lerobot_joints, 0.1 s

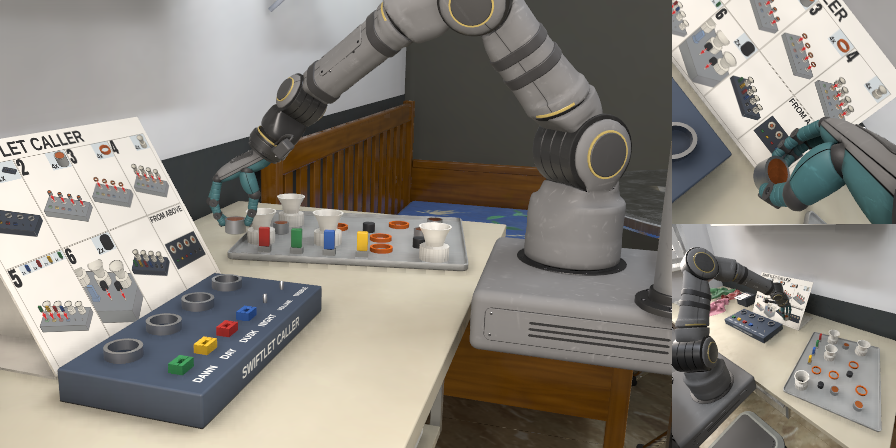R joints -40 34 -47 103 67 27 -57, 570 38 119, 0 0 -100, 99 13 0, 27, tips 13 18 104, 20 57 106, 5 58 105. Torso joints 532. Base. Camera 73 1064 395, 30 -92 -24, -95 -31 1
{"j1.pos": -39.8, "j2.pos": 34.2, "j3.pos": -47.1, "j4.pos": 103.1, "j5.pos": 67.2, "j6.pos": 27.1, "j7.pos": -56.6, "grip.pos": 34, "thumb_x.pos": 13.2, "thumb_y.pos": 17.9, "thumb_z.pos": 104.5, "index_x.pos": 20.4, "index_y.pos": 57.4, "index_z.pos": 105.5, "middle_x.pos": 5.5, "middle_y.pos": 58.2, "middle_z.pos": 105.2, "t1.pos": 531.9, "forward.pos": 0.0, "left.pos": 0.0, "turn_left.pos": 0.0}

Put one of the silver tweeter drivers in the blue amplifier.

{"j1.pos": -46.1, "j2.pos": 34.0, "j3.pos": -44.2, "j4.pos": 101.4, "j5.pos": 64.3, "j6.pos": 26.8, "j7.pos": -55.0, "grip.pos": 15, "thumb_x.pos": 13.8, "thumb_y.pos": 32.5, "thumb_z.pos": 101.4, "index_x.pos": 19.2, "index_y.pos": 49.3, "index_z.pos": 103.6, "middle_x.pos": 5.2, "middle_y.pos": 52.5, "middle_z.pos": 103.7, "t1.pos": 532.1, "forward.pos": 0.0, "left.pos": 0.2, "turn_left.pos": 0.0}
